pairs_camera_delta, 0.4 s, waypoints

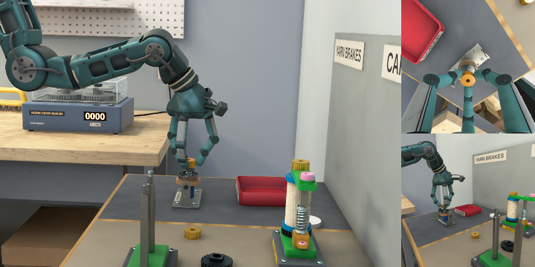R -25 54 1108, -3 98 20, -97 1 -22, 28, tips 0 -22 153, 19 11 153, -19 11 153. Camera 365, 3 -98 -20

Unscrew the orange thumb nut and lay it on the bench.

position x=+0 y=+0 z=+0 rotation rx=+0.4 ry=-13.4 rz=-3.1 grip=-18 thumb thumb_x=+0 thumb_y=+11 thumb_z=-4 index index_x=-12 index_y=-7 index_z=-6 middle middle_x=+12 middle_y=-7 middle_z=-6
